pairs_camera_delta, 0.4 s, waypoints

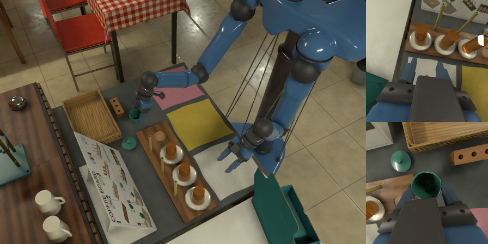R -215 -31 1562, -30 67 67, -46 -72 51, 67. L 172 174 1341, -61 68 40, -47 -72 51, 51. Base. Camera 2130, 3 -59 -81

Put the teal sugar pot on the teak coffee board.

R: position x=+76 y=+37 z=-26 rotation rx=+0.1 ry=+0.1 rz=-0.1 grip=-5 | L: position x=+0 y=+0 z=+0 rotation rx=+0.1 ry=+0.1 rz=+0.1 | base forward=+0 left=+0 turn_left=+0.0
